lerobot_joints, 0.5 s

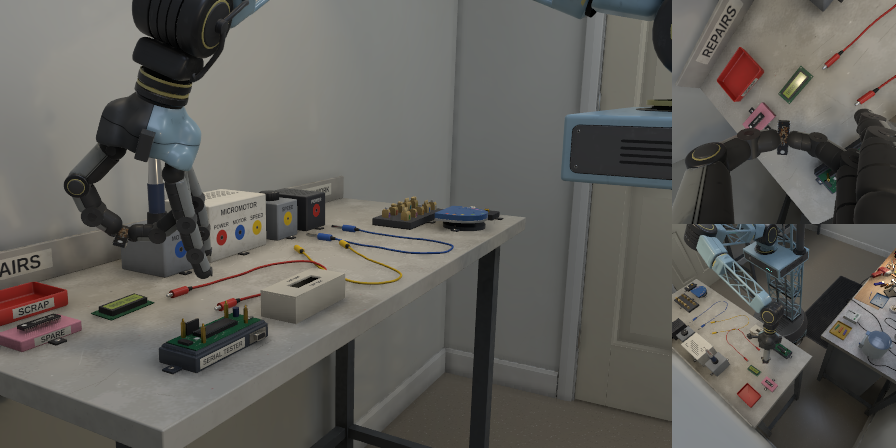R joints -9 63 63 100 90 -63 63, 610 544 124, 37 7 -93, -66 -69 -31, 8, tips 0 -17 159, 30 100 175, 0 14 162, -30 102 174. Torso joints 555. Base. Camera -66 1050 306, 57 -80 -21, -82 -58 1
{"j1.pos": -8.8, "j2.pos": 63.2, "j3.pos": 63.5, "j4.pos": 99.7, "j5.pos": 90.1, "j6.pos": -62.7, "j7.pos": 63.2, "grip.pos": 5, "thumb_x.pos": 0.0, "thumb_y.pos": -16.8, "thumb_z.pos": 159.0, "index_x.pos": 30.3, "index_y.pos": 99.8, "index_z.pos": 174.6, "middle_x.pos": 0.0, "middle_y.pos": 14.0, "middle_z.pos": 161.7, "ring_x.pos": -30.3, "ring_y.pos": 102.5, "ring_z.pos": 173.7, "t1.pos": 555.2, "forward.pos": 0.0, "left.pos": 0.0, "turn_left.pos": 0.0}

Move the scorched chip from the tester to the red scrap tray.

{"j1.pos": -12.4, "j2.pos": 64.0, "j3.pos": 58.7, "j4.pos": 92.5, "j5.pos": 85.3, "j6.pos": -63.1, "j7.pos": 40.7, "grip.pos": 0, "thumb_x.pos": 0.0, "thumb_y.pos": 0.8, "thumb_z.pos": 146.3, "index_x.pos": 30.3, "index_y.pos": 99.7, "index_z.pos": 174.7, "middle_x.pos": 0.0, "middle_y.pos": -16.2, "middle_z.pos": 139.8, "ring_x.pos": -30.3, "ring_y.pos": 108.2, "ring_z.pos": 169.7, "t1.pos": 555.2, "forward.pos": 0.2, "left.pos": 0.0, "turn_left.pos": 0.0}
